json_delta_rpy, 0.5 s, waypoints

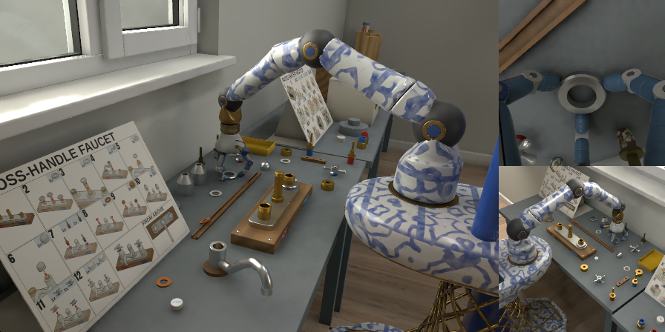R 626 -127 5, -1 -1 -100, 91 43 -1, 55, tips 0 -35 137, 31 17 137, -30 18 137. Base. Camera 127 1008 556, 33 -86 -38, -93 -37 5

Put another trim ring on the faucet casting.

{"arm": {"position": {"x": -0.1, "y": -0.1, "z": -9.1}, "rotation": {"roll": 0.0, "pitch": 0.1, "yaw": 0.0}, "grip": 0.27, "thumb": {"thumb_x": 0.0, "thumb_y": 2.3, "thumb_z": -1.2}, "index": {"index_x": -4.8, "index_y": -1.9, "index_z": -3.6}, "middle": {"middle_x": 2.9, "middle_y": -1.8, "middle_z": -2.1}}, "base": {"forward": 0.1, "left": 0.1, "turn_left": 0.0}}
